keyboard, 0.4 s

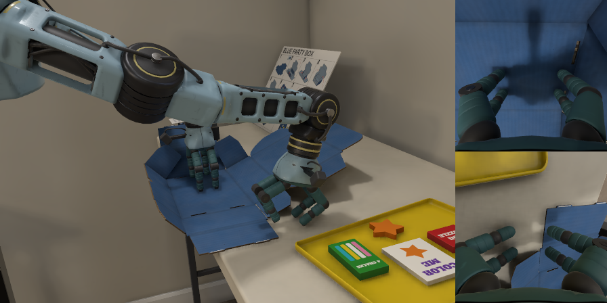R 75 380 739, -30 95 -8, -92 -31 -25, 41, tips 19 -29 113, 19 29 113, -19 29 113, -19 -28 113. L -92 373 989, 0 100 0, -26 0 96, 80, tips 19 48 131, 19 -48 131, -19 -48 131, -19 48 131. Base. Camera 389, -3 30 95, 100 9 0

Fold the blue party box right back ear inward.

R> a4 f1 w16 L> middle 0 1 0
